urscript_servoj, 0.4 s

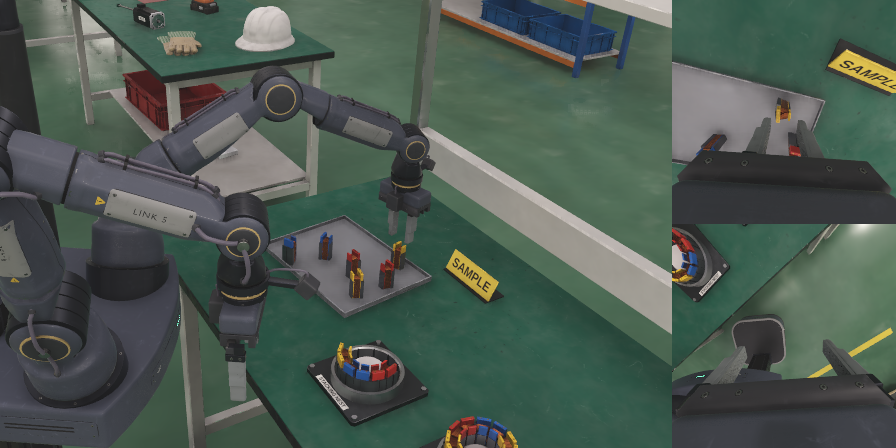R joints -11 2 -8 111 -21 70 11, 361 -260 266, 0 0 -100, 0 -100 0, 110. L joints 10 55 -16 53 -7 67 33, 610 393 100, 0 0 -100, 75 -66 0, 37. Torso joints 530. Base. Camera 501 -1064 980, -2 86 -51, 100 5 4
servoj([-0.1874, 0.0353, -0.1374, 1.9341, -0.3687, 1.2140, 0.1872]) # right
rq_move(0) # right
servoj([0.1748, 0.9569, -0.2719, 0.9251, -0.1167, 1.1650, 0.5700]) # left
rq_move(169) # left
set_torso([0.530])
set_base([0.000, 0.000, 0.0000])

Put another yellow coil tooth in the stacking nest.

servoj([0.1838, 0.9635, -0.2721, 0.9142, -0.1167, 1.1639, 0.5622]) # left
